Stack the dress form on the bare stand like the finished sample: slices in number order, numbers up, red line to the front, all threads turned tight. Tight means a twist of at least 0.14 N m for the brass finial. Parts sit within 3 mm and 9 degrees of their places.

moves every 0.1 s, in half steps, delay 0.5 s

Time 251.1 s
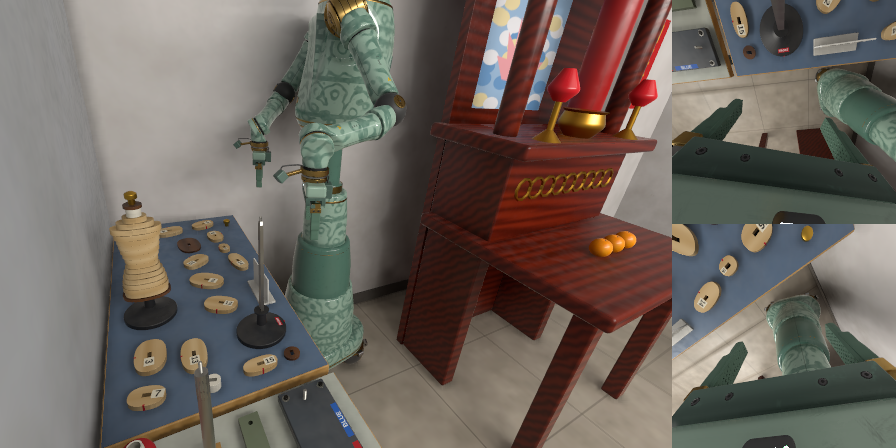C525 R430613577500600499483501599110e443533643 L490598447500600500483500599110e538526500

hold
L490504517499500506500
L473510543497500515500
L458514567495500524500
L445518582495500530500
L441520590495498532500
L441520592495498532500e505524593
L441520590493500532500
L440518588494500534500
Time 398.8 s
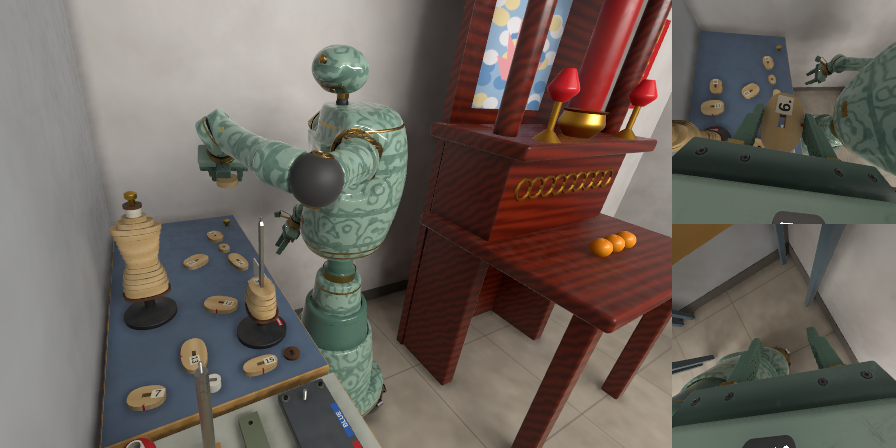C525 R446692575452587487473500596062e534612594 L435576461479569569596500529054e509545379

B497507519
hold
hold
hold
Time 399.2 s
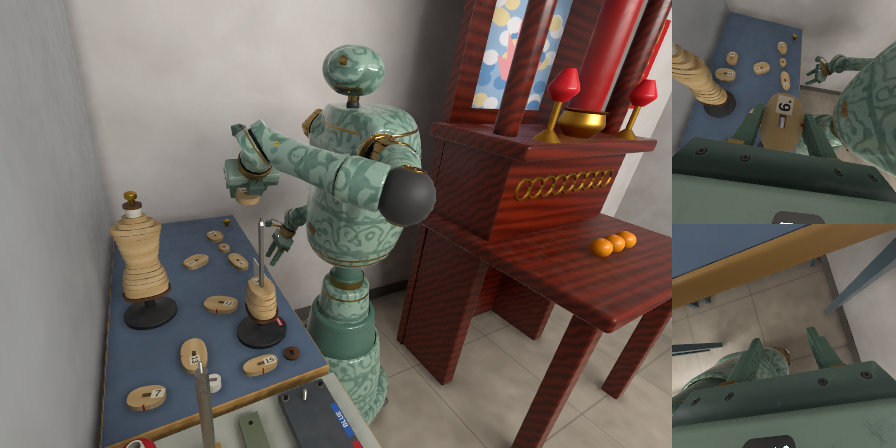C525 R443692552455587478456500590062e527612588 L454576438466569564588500547054e539545372

hold
hold
hold
hold
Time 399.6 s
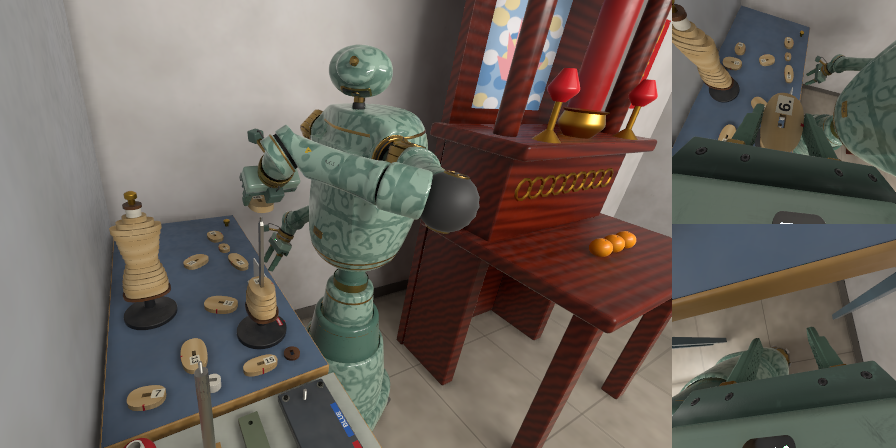C525 R443692547456587476451500587062e525612587 L460576433463569562586500551054e545545371

hold
hold
hold
hold
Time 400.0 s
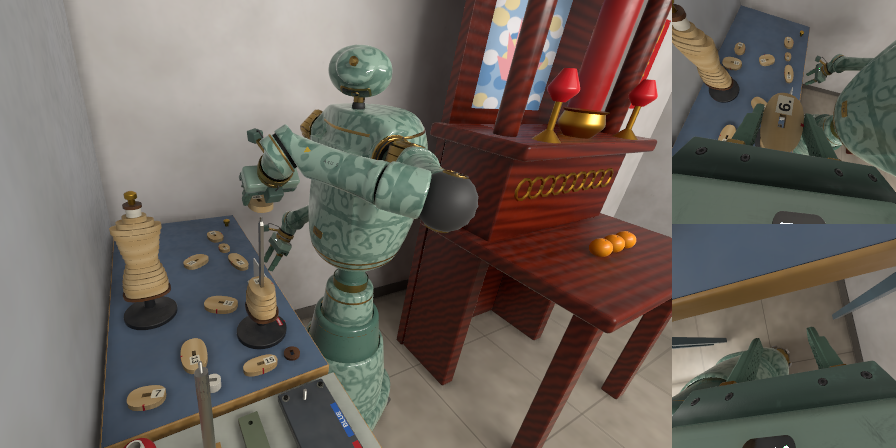C525 R443692547456587476451500587062e525612587 L460576433464569562586500551054e545545371

hold
L503516503498498500500
L505534505498494499500
L505540505
L502536501498498500500
L500534500
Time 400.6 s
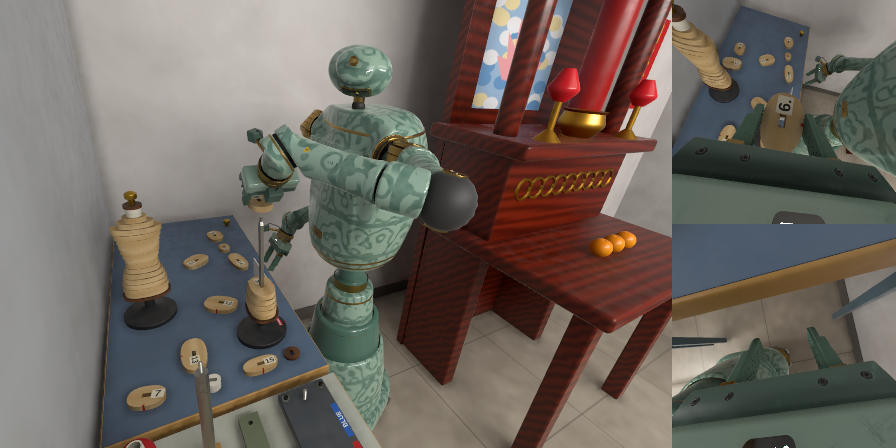C525 R443692547456587476452500587062e525612587 L459576433464569562586500551054e545545371

L500536500
L500548502
L502562501
L502582500
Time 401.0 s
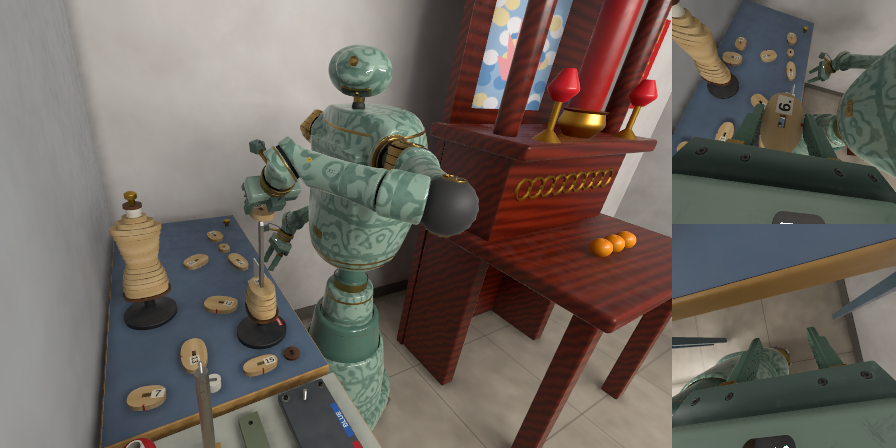C525 R443692547456587476452500587062e525612587 L460584434462570560585500553054e546548371

L500600500e496532499
L500606500e486538503
L500606500e488540503
L500600500500498500500e487540505
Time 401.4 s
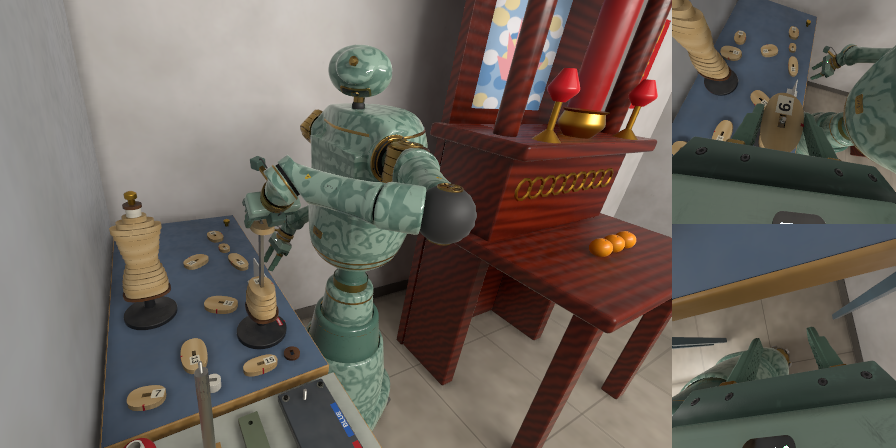C525 R443692547456587476451500587062e525612587 L460594434462571560585500553054e546552371

L500588502e487536505
L500564502e489526505
L500540502500500500516
L500518502
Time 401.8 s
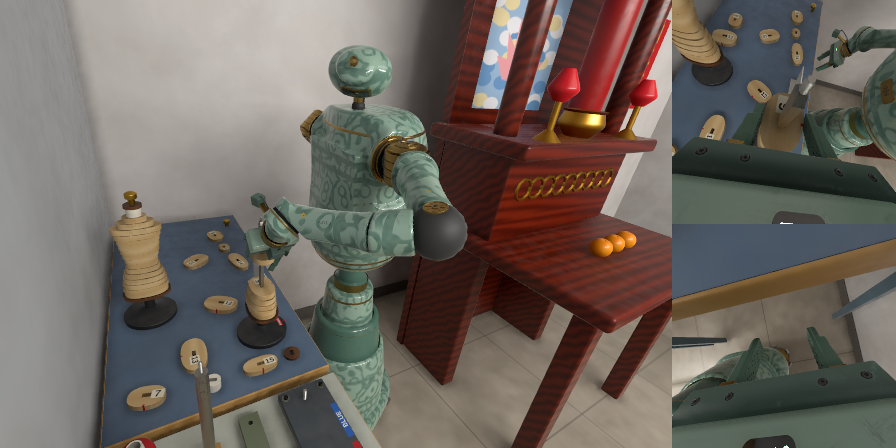C525 R443692547456587476452500587062e525612587 L460617434462571560585500553054e544560371

hold
hold
hold
hold
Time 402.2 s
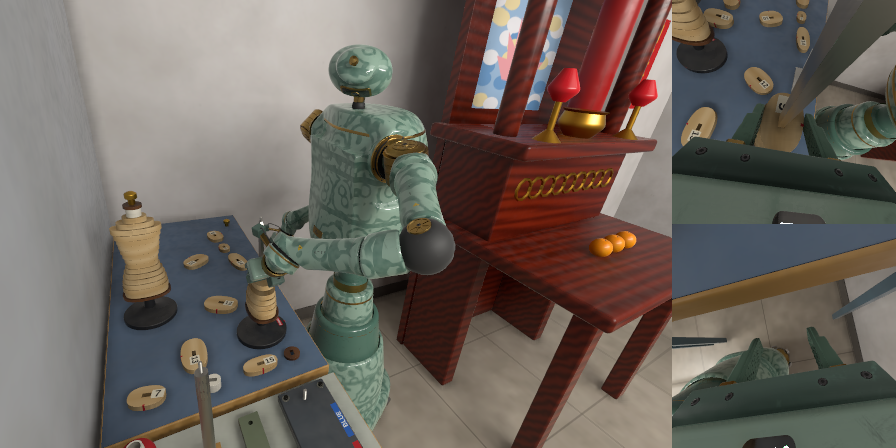C525 R443692547456587476451500587062e525612587 L460632434462570560585500553070e541566372

hold
hold
L501498498
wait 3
R489472496499498502500 L514480480500500500503
R478442493499498504500 L529460456
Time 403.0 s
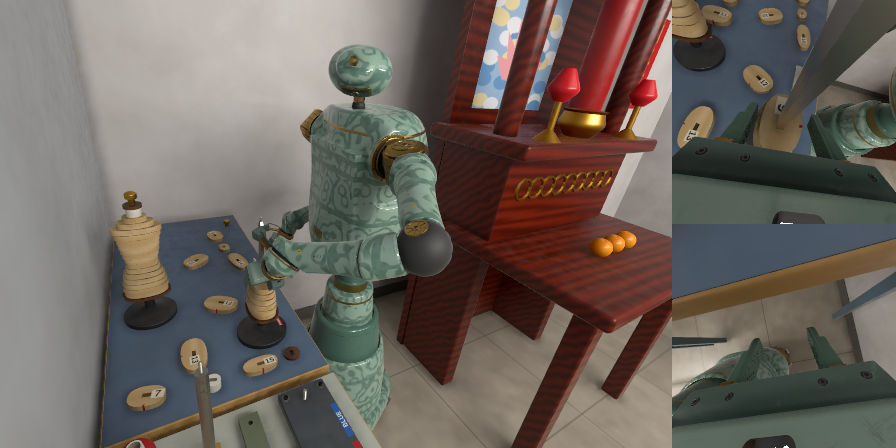C525 R443692547456587476452500587062e525612587 L460632434462570560585500553070e541567372

R469420489497498505500 L532450443500492500500
R462410486495496505500 L523452441500486500500
R456404486496494507500 L502466446500476500500
R453406484496494507500 L480482457500468500500
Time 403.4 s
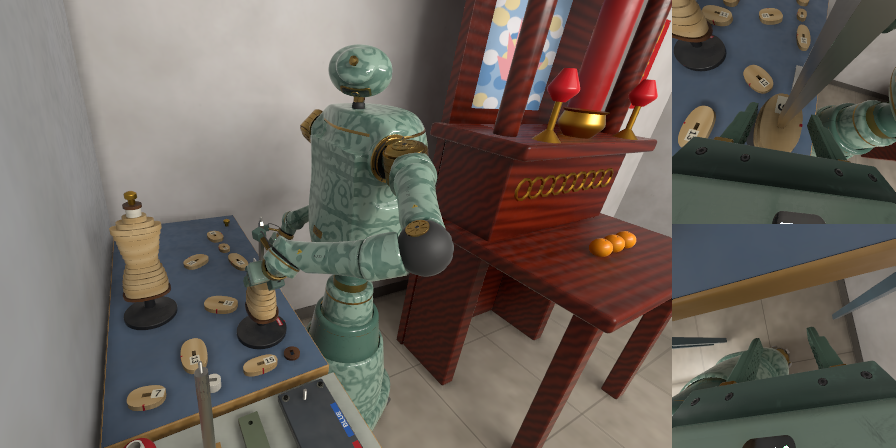C525 R442690547456586475451500587062e525611588 L461630432462571560585500553073e543566372

R449408483496496507500 L466496461500462500500
R443410483496494509500 L462504462500462500500
R438412481496494509500e437524511 L458508462500462500500
R434418480494492510500e425524511 L455510463500462500500
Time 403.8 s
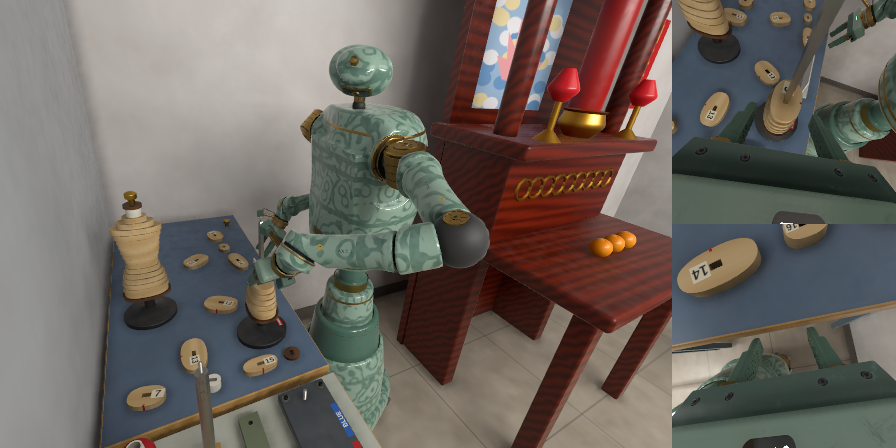C525 R434671544453584472449500586062e523610591 L466621420456570556578500562073e556560372

R428426480492492510500e412520512 L455514463500462502500
R421434477492490510500e402516510 L457518463500462502500
R412446475492488510500e399512505 L457522463500462500500
R405460473490488511500 L457526463500462500500
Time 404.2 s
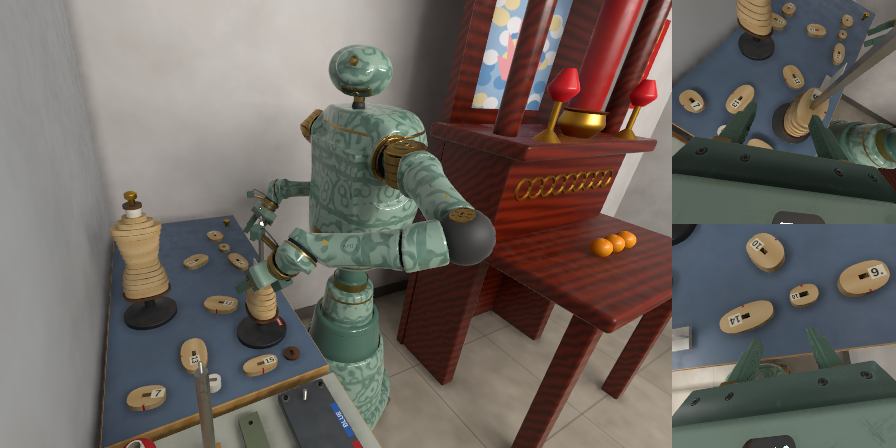C525 R422652540449580468445499584062e512614595 L458621412442570541558500581073e556560372

R403482471489486513500 L458532462500462500500
R407500472489486513500 L460536460498462500500
R423510477490490511500 L460538460498462500500
R445514484492492508500e467506481 L462542462500462500500e463540511
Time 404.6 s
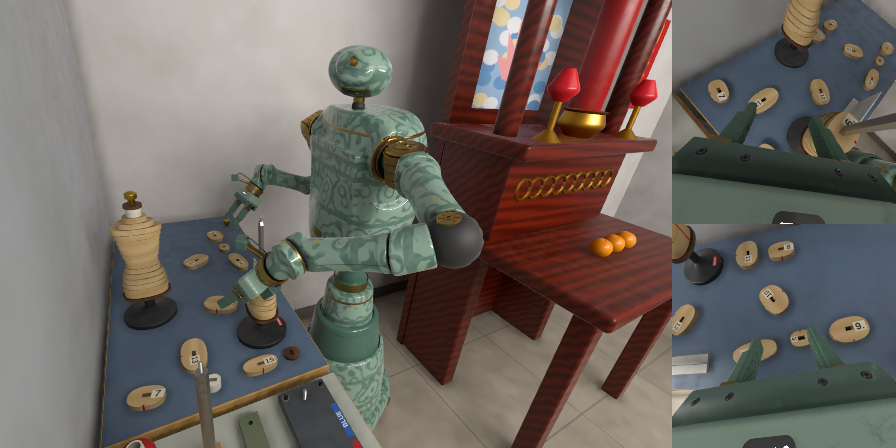C525 R405638536447574459439499579062e492618597 L448625404433570524534500594073e550562371

R473510492 L464546461500462500500e462542513
L466548461498462500500e461548517
L466552461498460500500e460552524
L466558461498460500500e457554528
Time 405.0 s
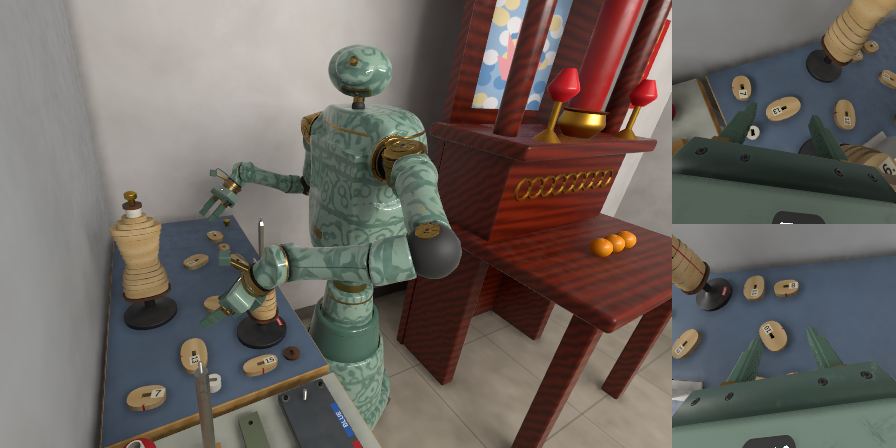C525 R386636530445566449432500573062e475618595 L439633395429570505506500600073e543570373

R500502500 L469560462498462500500
L471560464500464500500
L477550470500470500500
L484538477498478500500
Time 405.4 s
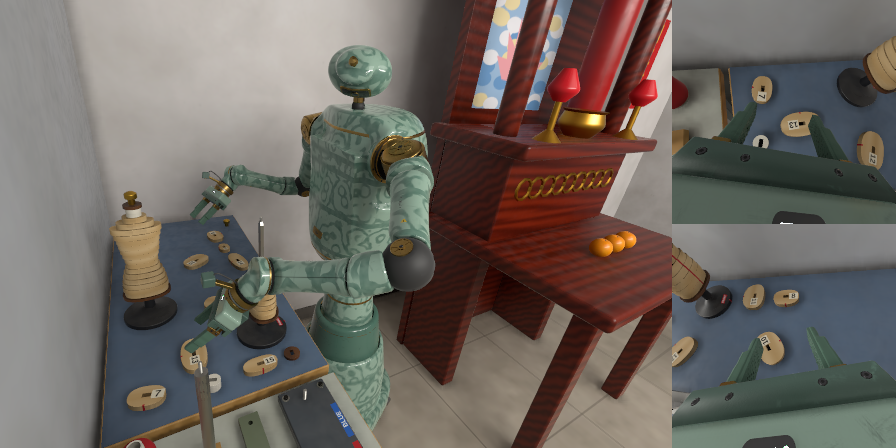C525 R382638529445564447431500572062e473619593 L431643387430570485478500598073e534580376

L493522487498488499500
hold
L500502500500498500500
hold
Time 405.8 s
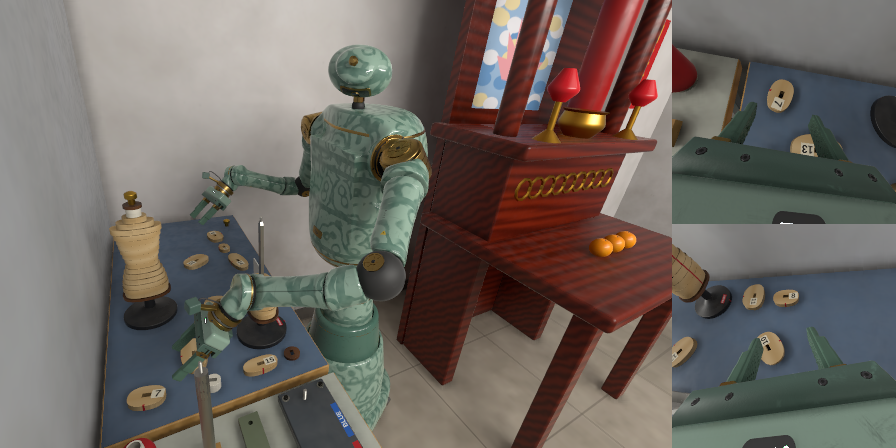C525 R382638529445564447431500572062e473619593 L424655379436570468454499589073e525590383

hold
hold
hold
hold
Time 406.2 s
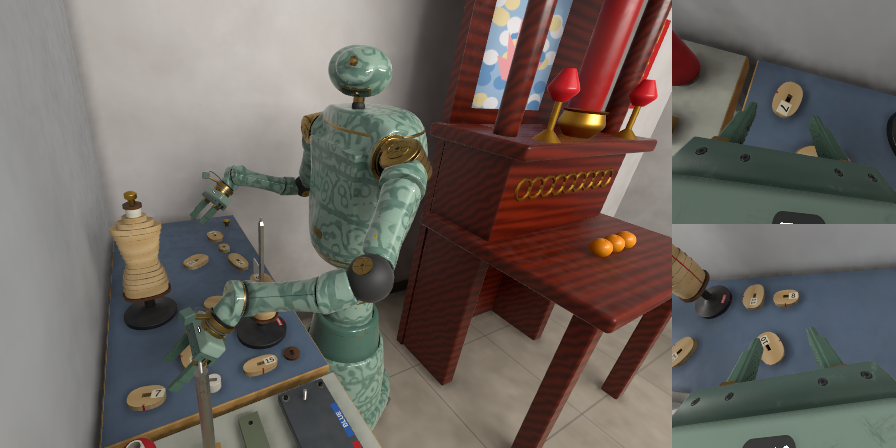C525 R382638529445564447431500572062e473619593 L423658377438569464449500586073e523592385

R502500500
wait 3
R500500500 L480518492500502500500
L458536485
L446546480500502500500
L449546477
L463534482
L477522489
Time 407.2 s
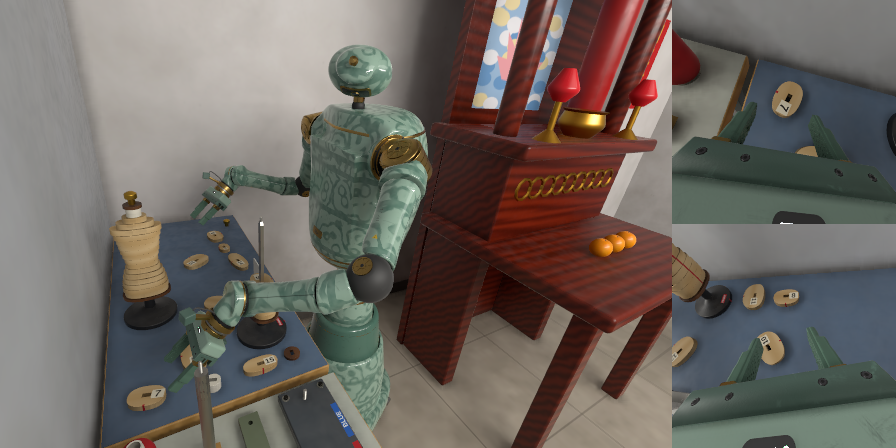C525 R382638529445564447431500572062e474619593 L423658377438569464449500586073e521593387

L490510492
L497502497
hold
L500498500498500500474
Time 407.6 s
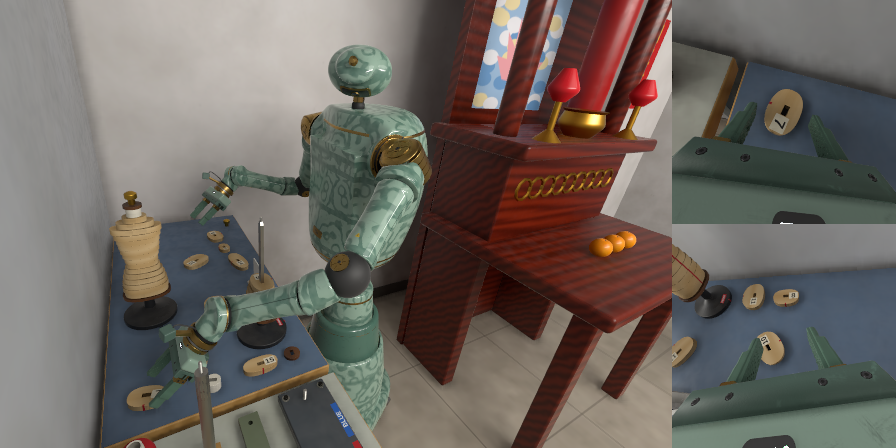C525 R382638529445564447431500572062e474619593 L412668373438570465450500587073e509596395

hold
hold
hold
hold
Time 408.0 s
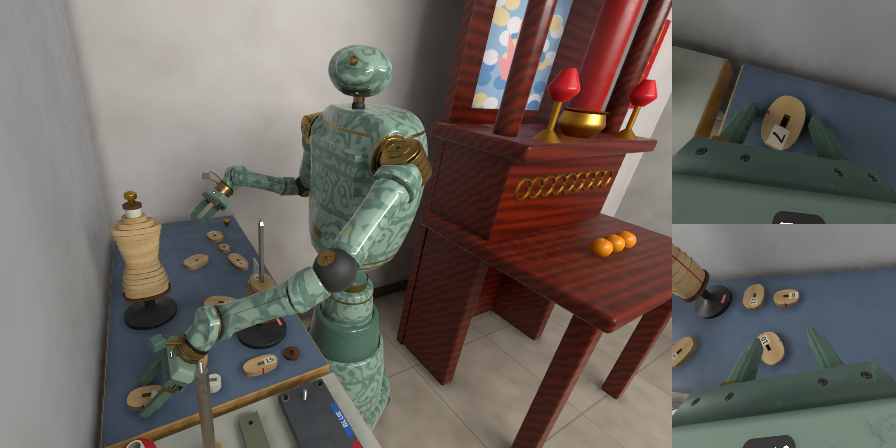C525 R382638529445564447431500572062e474619593 L410670372437570465451500587073e507596397

L500498502500500500494
L500492502
L502470500e507480478
L500442500
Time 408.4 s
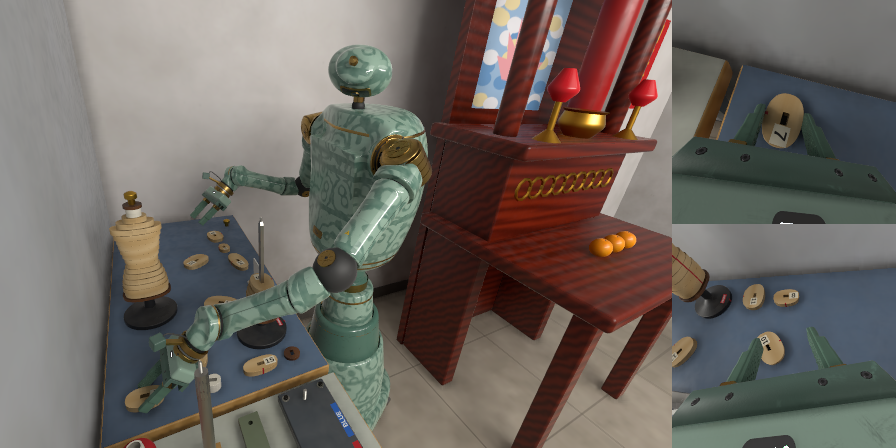C525 R382638529445564447431500572062e474619593 L410670372437569464451500587051e507596397

L498420509502494500500
L496406519502490500500
L494404528500488498500
L491402533500486498500e492468485
L490404537500486498500
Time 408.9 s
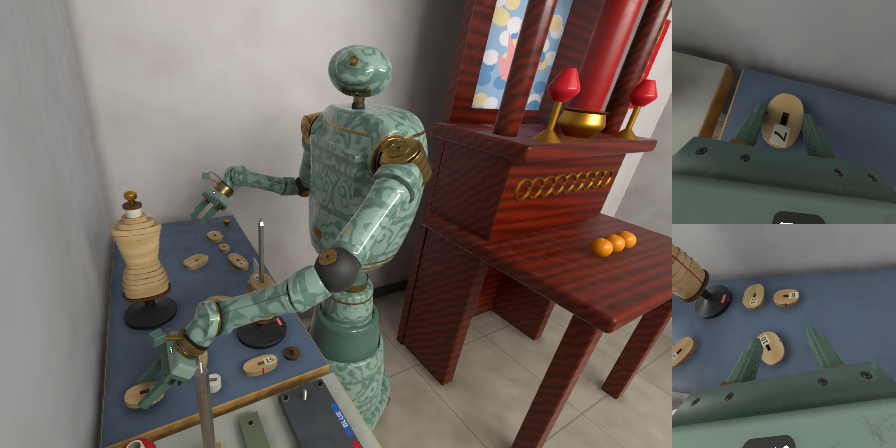C525 R382638529445564447431500572062e474619593 L410664372437569464450500587051e508593393

L489404542500488500500
L488404544500488500500
L488408544500486498500
L488410546501486498500e458470514
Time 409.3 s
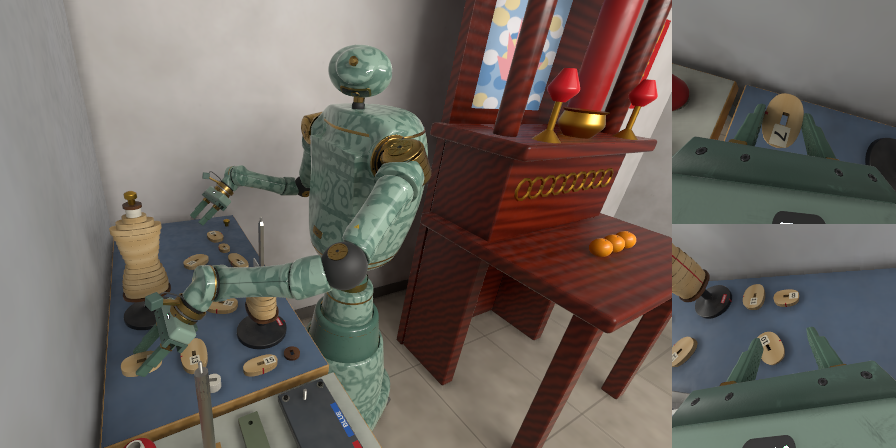C525 R382638529445564447431500572062e474619593 L409644378441570459443500582051e510587388

L487408550502486500500e455466517
L485410553500484500500e451470526
L485412553500484500500e448468531
L485416553500484498500
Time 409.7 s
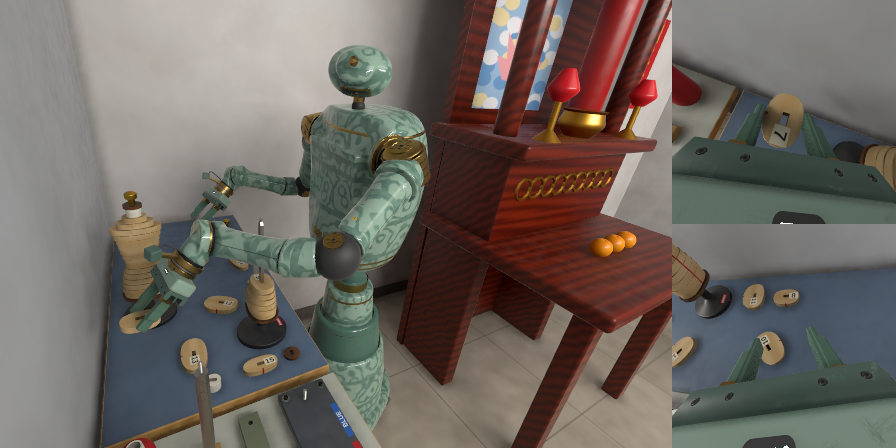C525 R382638529445564447431500572062e474619593 L407624387445570454436500577051e505582389

L485418553500486498500
L486432546500488500500
L490450535500490500500
L496474519
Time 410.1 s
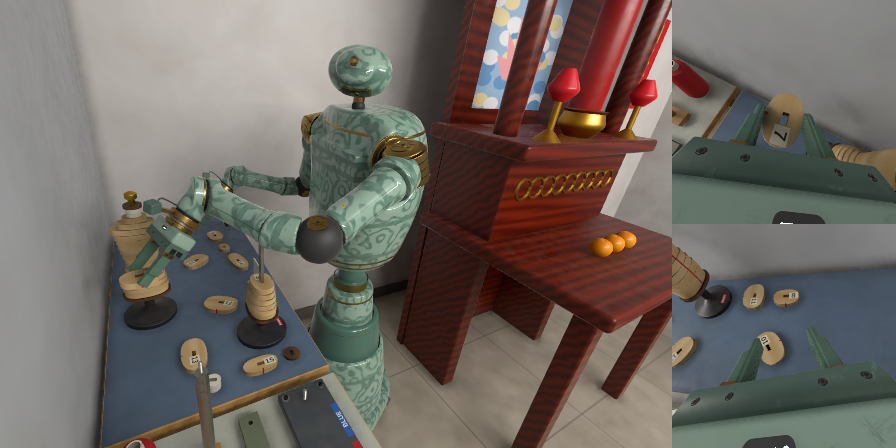C525 R382638529445564447431500572062e474619593 L404605398451570449428499569051e495575394

hold
hold
hold
B499498505
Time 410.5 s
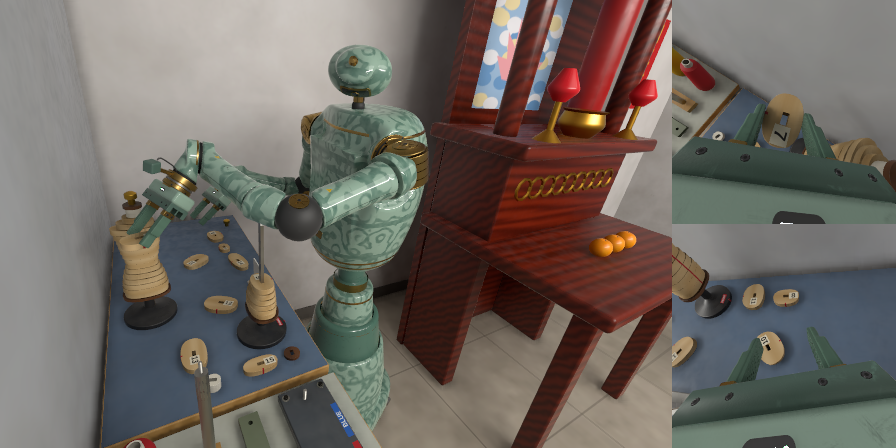C525 R382638529445564447431500572062e474619593 L401591407456571445422500562051e485569401

B497493512
L500498502 B494488521
B492483529
B491478537
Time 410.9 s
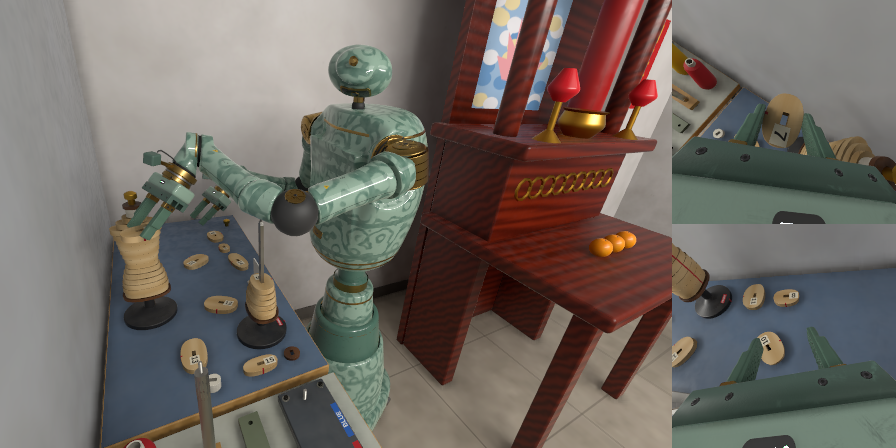C525 R382638529445564447431500572062e474619593 L401590408456571444421500562051e485568402

B489473544
B488469551
B487466557
B485462563
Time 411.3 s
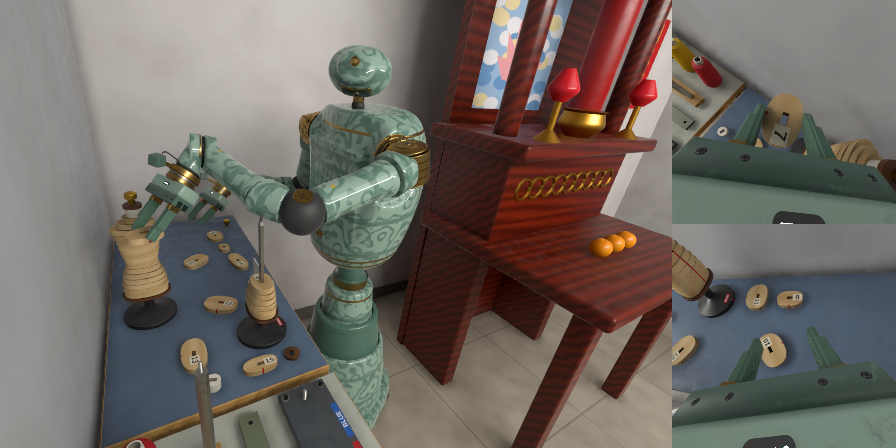C525 R381638525448564444426500568062e468619595 L406590406460571442418500557051e490568405

B484459567
B484458569
B484457571
B483457572
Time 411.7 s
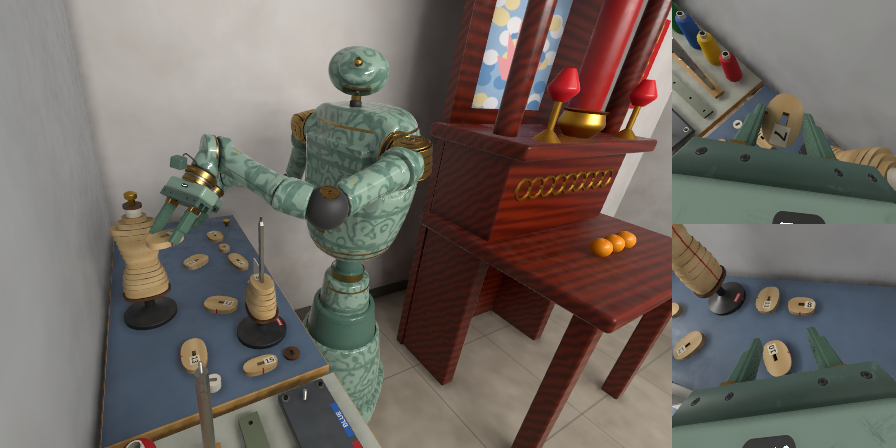C525 R377638517457564437417500556062e453619599 L420590403469571437410500544051e504568415

B483456572
B483456572
B484459568
B485461565
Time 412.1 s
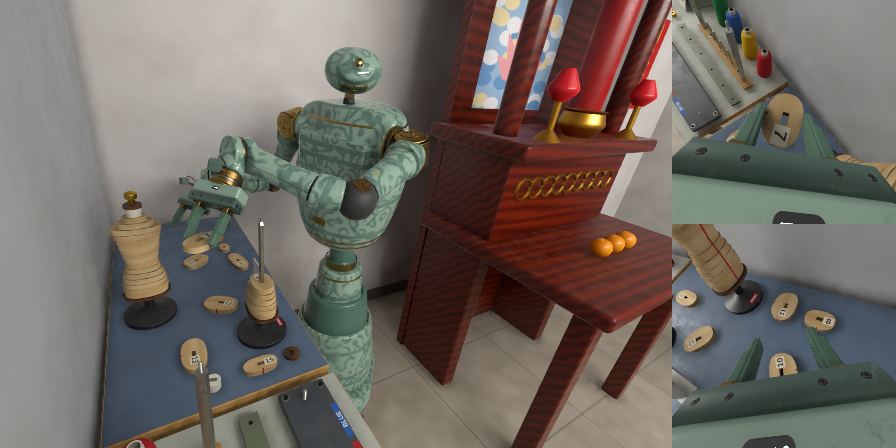C525 R375638505471564429407500538062e432619601 L441590403482571432403500524051e520568431

B486463561
B486466557
B488470550
B490474543
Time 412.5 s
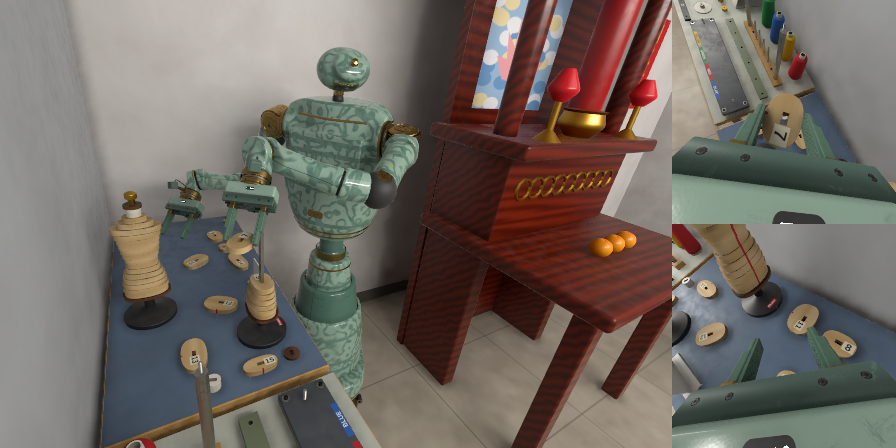C525 R375638493487564424401500517062e411619599 L461590407497571429400500503051e533568451

B491478536
B493483528
B495488520
B497494510
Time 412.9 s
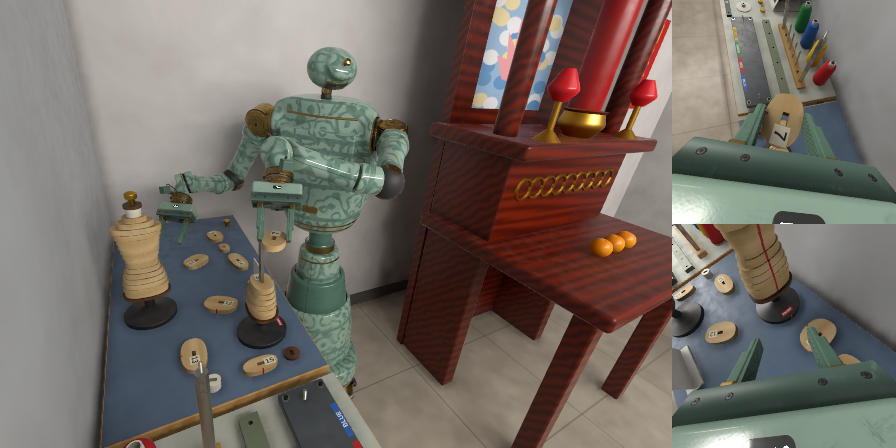C525 R377638483500564423400500500062e394619593 L477590413510571430401500486051e540568469

hold
hold
hold
hold
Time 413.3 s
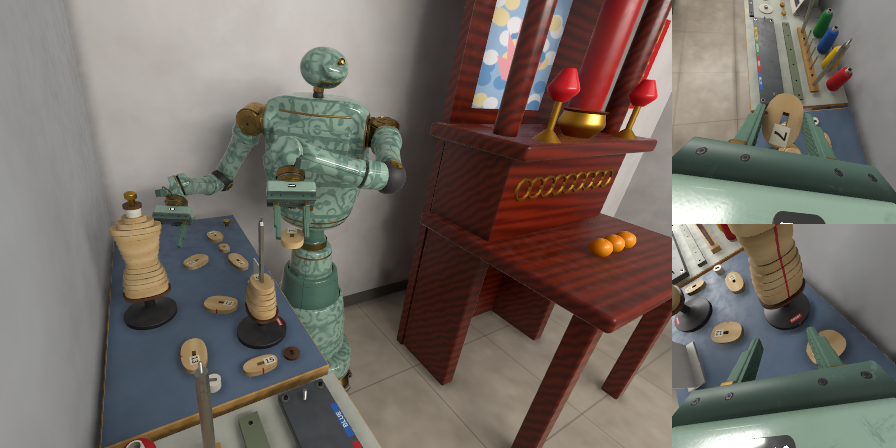C525 R379638478507564424400500491062e386619589 L484590417516571431403500477051e542568479

L483476508500494500500
L465454516500488500500
L446438525500484500500
L437436529500480498500
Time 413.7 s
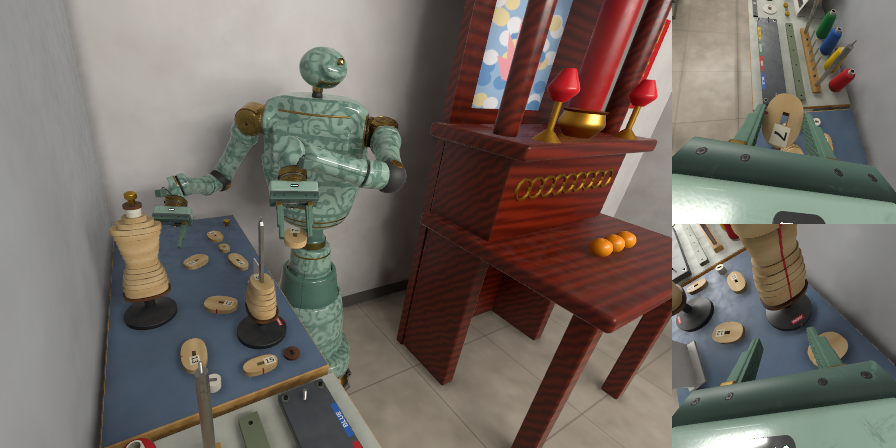C525 R379638478507564424400500490062e385619589 L485590417516571431403500477051e542568479

L432448536498474499500
L430468543498472499500e401452525
L445494539498476499500e425456523
L466510530498482499500e451468518
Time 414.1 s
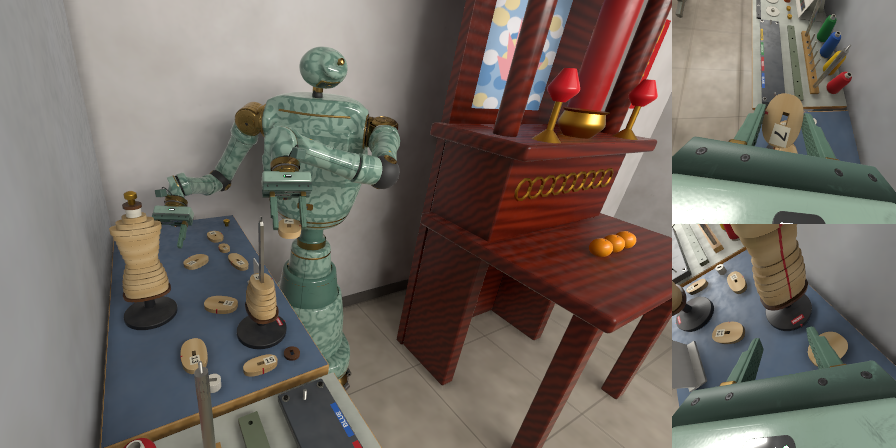C525 R379638478507564424400500490062e386619589 L478582420521571433405499469051e532563479

L485512516500490500500e478480509
L497506505e494484501
Le504486499
L500500502500500500500
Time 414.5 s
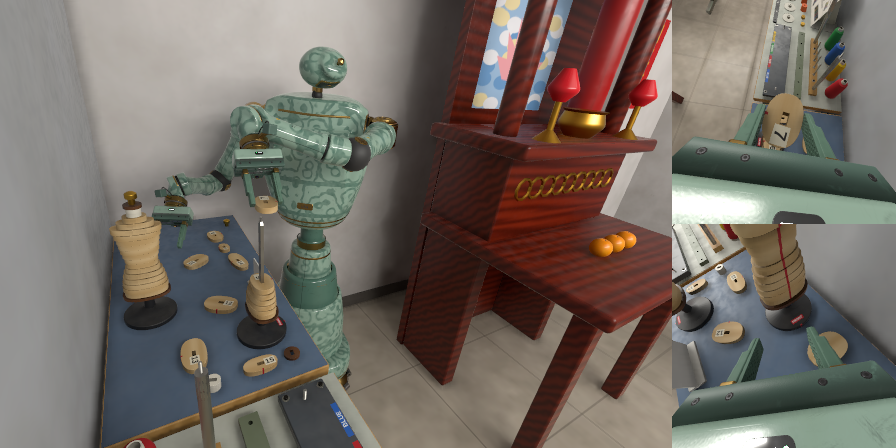C525 R379638478507564424400500490062e386619589 L464575428535570437412500452051e512553484

hold
Le500488500
hold
hold
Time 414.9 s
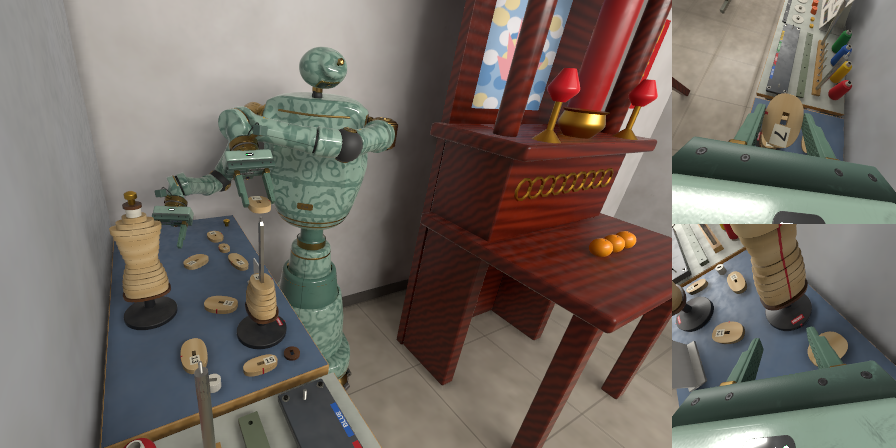C525 R379638478507564424400500490062e386619589 L462577430538569439415500448051e510550485

hold
L503504503500490500500e493490506
L507508503500482500500e482484510
L507514503500484500500e483494508
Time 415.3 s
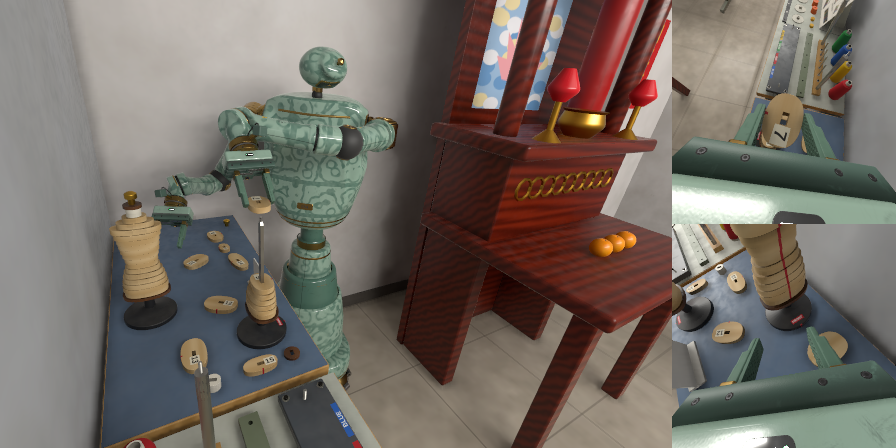C525 R379638478507564424400500490062e386619589 L462577430538569439415500448051e510548485

L505522503500490500500e491506504
L502530501
L500532500
L500534502
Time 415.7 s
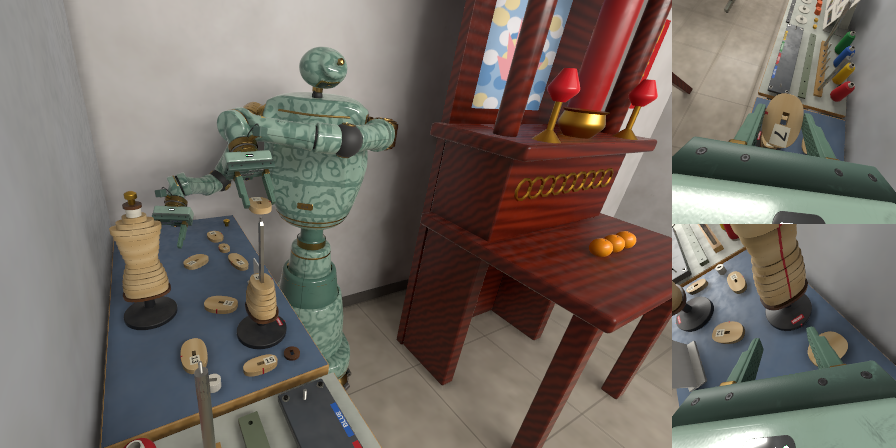C525 R379638478507564424400500490062e386619589 L463578431542569441419500442051e508546486

L500534502500500500500
L500544502
L500556500
L500578502
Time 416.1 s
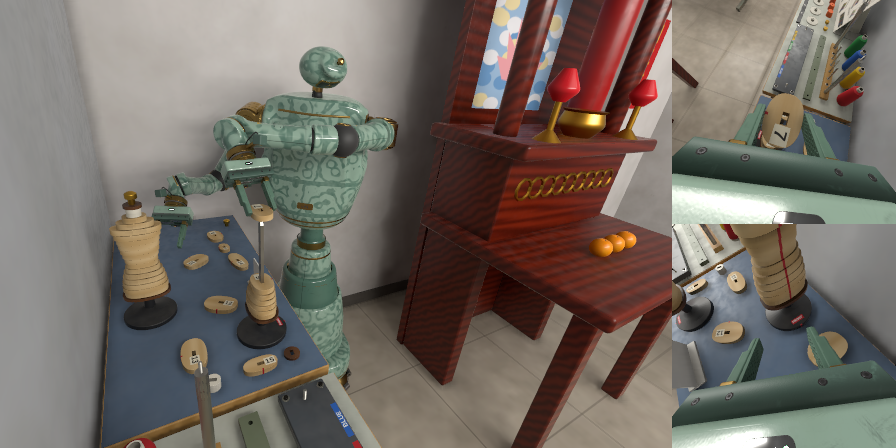C525 R379638478507564424400500490062e386619589 L463584431544569443421500438051e507549487

L500592502500500502500
L500600500
L499600502
L499590502
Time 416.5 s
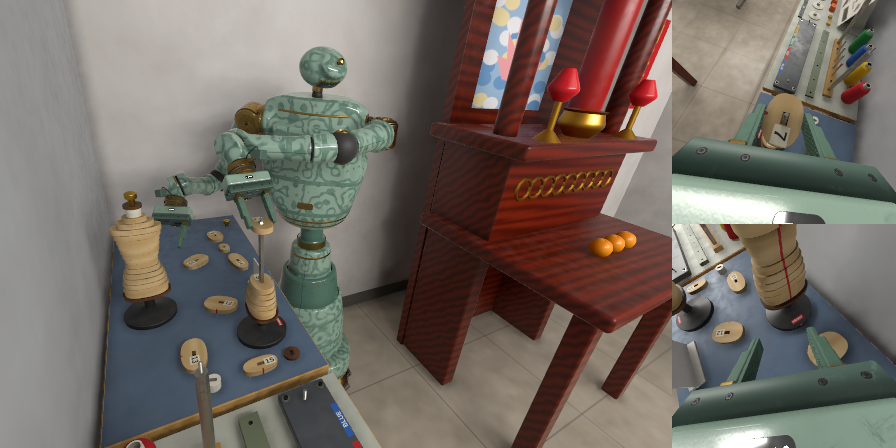C525 R379638478507564424400500490062e386619589 L464594431545569444421500438051e506554487

L499574502
L499554502
L499534502500500500516
L500516502
